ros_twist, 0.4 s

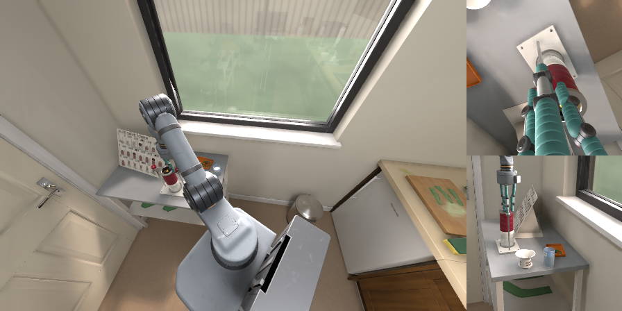R 586 -140 250, 0 1 -100, -66 75 0, 28. Base. Camera -13 107 989, 40 -54 -75, -80 -60 0

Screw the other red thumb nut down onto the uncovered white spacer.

twist: {linear: {x: 0.000, y: 0.000, z: -0.001}, angular: {x: -0.01, y: 0.00, z: -1.79}}
gripper: {position: 0.019}
cmd_vel: {linear: {x: 0.000, y: 0.000}, angular: {z: 0.000}}
